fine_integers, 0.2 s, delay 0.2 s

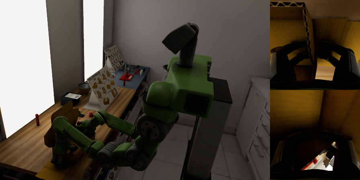R 608 -121 29, 67 -12 -73, 74 15 66, 9, tips 18 -11 130, 18 14 131, -18 14 131, -18 -14 131. L 567 110 -2, 2 0 -100, -1 100 0, 24, tips 19 16 128, 18 -23 128, -18 -18 129, -18 17 129. Base. Camera -18 826 848, 26 -88 -40, -94 -32 8
60850,-12066,2921,16400,18255,5101,922,1794,-1137,12958,1842,1385,13085,-1842,1413,13086,-1842,-1398,13064,56744,10951,-195,-157,31248,-75,2377,1860,1632,12811,1842,-2344,12817,-1842,-1762,12881,-1842,1691,12865,0,0,0

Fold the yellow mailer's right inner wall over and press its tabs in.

60900,-12449,82,16222,17933,5120,1338,1911,-1577,13090,1842,1361,13093,-1842,1405,13093,-1842,-1435,13049,56451,10739,-1291,-143,31367,5,6326,1836,3561,13060,1842,-3743,13053,-1842,-3222,13047,-1842,3104,13040,-3,2,2
